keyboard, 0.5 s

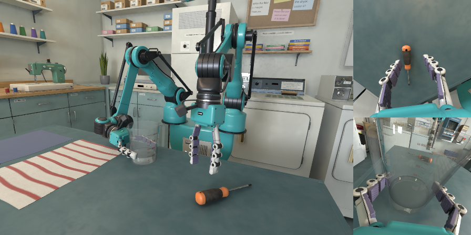R -109 301 672, 85 22 -49, -50 0 -87, 110. L 82 239 468, -2 100 -8, -60 6 80, 62. Camera 344, 1 24 97, 100 -3 0

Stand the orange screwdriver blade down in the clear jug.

R> x4 L> d1 f13 s21 i12 e7 l14
